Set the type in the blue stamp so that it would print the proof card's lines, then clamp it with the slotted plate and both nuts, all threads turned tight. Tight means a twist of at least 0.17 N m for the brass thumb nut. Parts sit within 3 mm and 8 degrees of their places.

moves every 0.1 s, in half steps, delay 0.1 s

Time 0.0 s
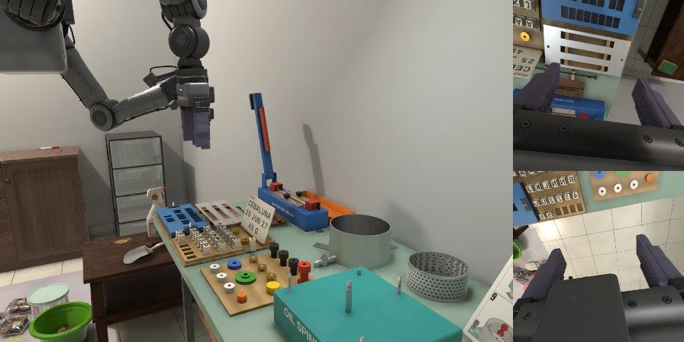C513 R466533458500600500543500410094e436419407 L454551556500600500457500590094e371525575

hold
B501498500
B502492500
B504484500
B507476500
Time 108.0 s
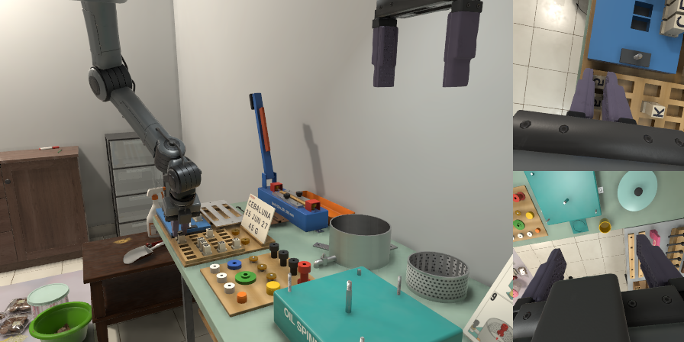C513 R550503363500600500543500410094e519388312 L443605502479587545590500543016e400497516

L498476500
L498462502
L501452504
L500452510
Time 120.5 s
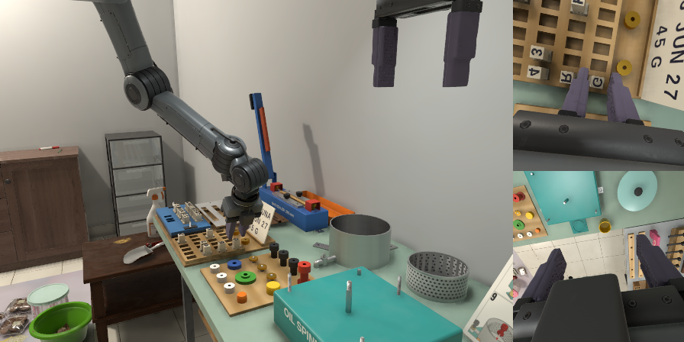C513 R550503363500600500543500410094e519388312 L485601486479587545590500543027e431502495

hold
hold
hold
L500512498
L500522498
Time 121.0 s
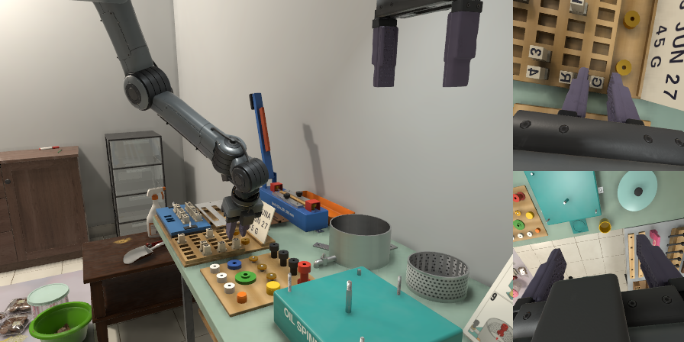C513 R550503363500600500543500410094e519388312 L485601486479587545590500543027e431502496

L502520498
L500514500
L500508500
hold
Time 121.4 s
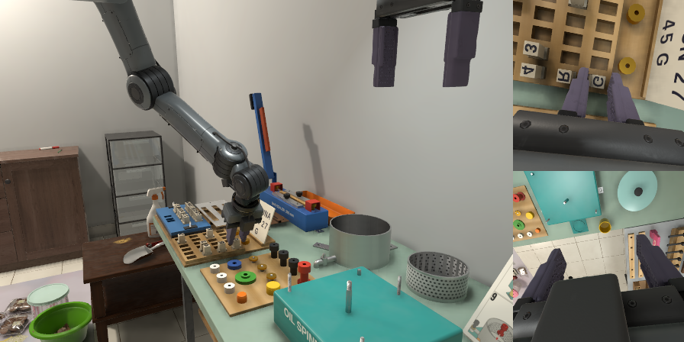C513 R550503363500600500543500410094e519388312 L485605486479587545591500543027e434502493

hold
L500500500500500500483
hold
hold
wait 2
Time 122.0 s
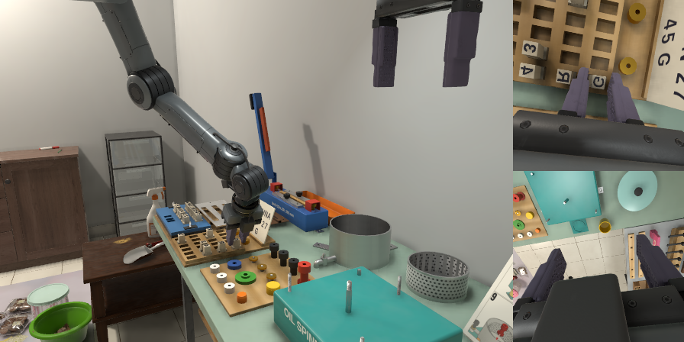C513 R550503363500600500543500410094e519388312 L485605486479587545591500543018e434502493

hold
L500498500
L500488500
L500476500
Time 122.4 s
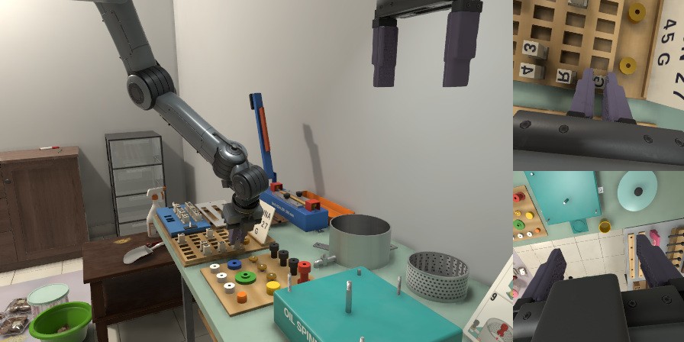C513 R550503363500600500543500410094e519388312 L486605486479587545591500543016e434502493

L498462502
L497452503
L488452513
L476460523
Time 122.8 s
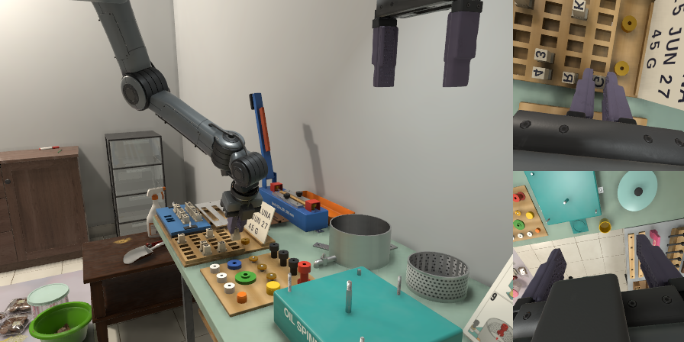C513 R550503363500600500543500410094e519388312 L485595487479587545591500542016e427502499

L452476543
L433488561
L425496571
L425500569
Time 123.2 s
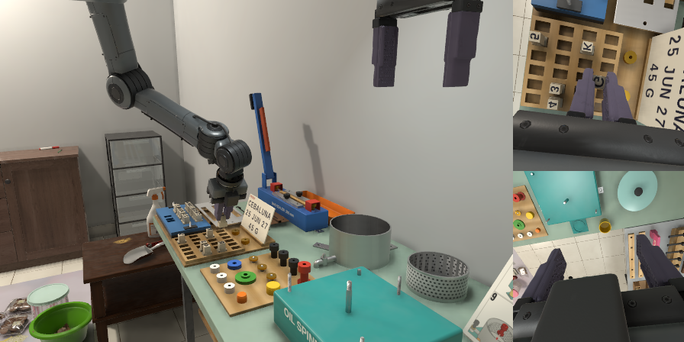C513 R550503363500600500543500410094e519388312 L474591497479587545591500542016e416502506

L426502567
L427502569
L427500571
L427500569
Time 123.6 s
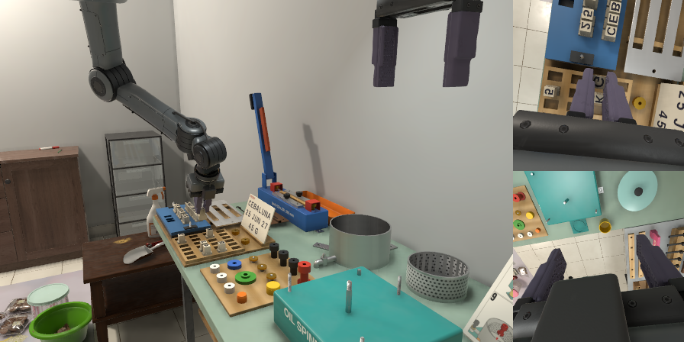C513 R550503363500600500543500410094e519388312 L457591512479587545591500543016e400497516

L427500569
L425500569
L425500569e442460527
L428502566e448460523
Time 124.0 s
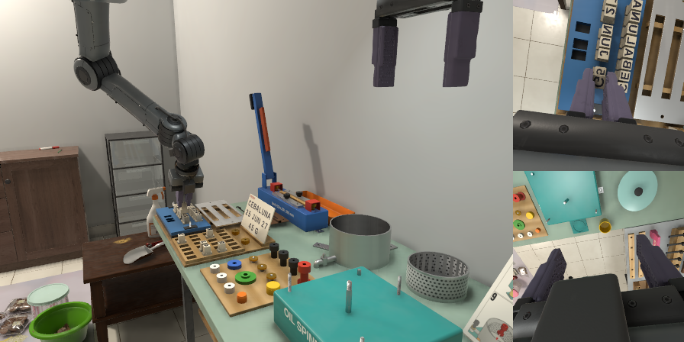C513 R550503363500600500543500410094e519388312 L441591528479587545591500543016e387489525

L435506559e462466522
L448512552e478474521
L464524534e494488511
L479530519e507500503
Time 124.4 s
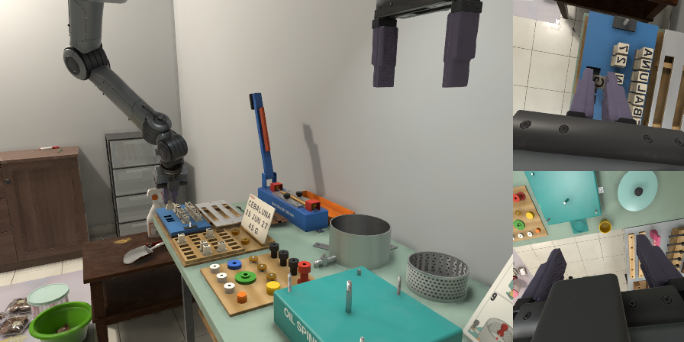C513 R550503363500600500543500410094e519388312 L427593540479587545591500543016e378481530

L491528508e512506498
L497522503e510508498
L498512500e506506499
hold
